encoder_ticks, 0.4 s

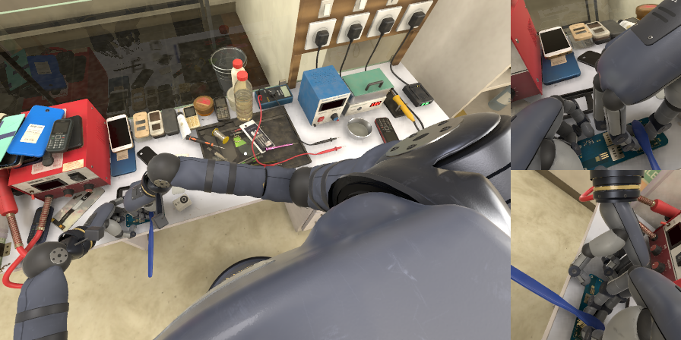R joints 22 8 -51 93 30 -66 -12, 434 80 18, -1 -1 -100, 45 89 -1, 6, tips 15 36 124, 24 57 125, 6 58 125, -10 43 56, -22 42 51. L joints 1 25 -18 100 50 -54 3, 453 128 -2, -14 -45 -88, -95 31 0, 22, tips 17 -21 107, 17 -71 108, 6 -46 62, -10 -43 56, -22 -42 51. Torso joints 730. Base. Head -35 62. Camera 102 -37 662, 38 -27 -89, -58 -82 0
2304,2141,1470,3111,2393,1301,1910,6,15,36,124,24,57,125,6,58,125,-10,43,56,-22,42,51,2054,2333,1847,3183,2616,1435,2085,22,17,-21,107,17,-71,108,6,-46,62,-10,-43,56,-22,-42,51,730,0,0,2048,1646,2758

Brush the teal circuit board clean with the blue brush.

2299,2172,1502,3095,2557,1349,1878,0,18,58,115,21,45,120,6,49,121,-10,43,56,-21,41,51,2055,2333,1847,3182,2617,1434,2085,7,17,-31,104,19,-61,105,6,-45,63,-10,-43,57,-22,-42,51,729,0,0,2048,1647,2758
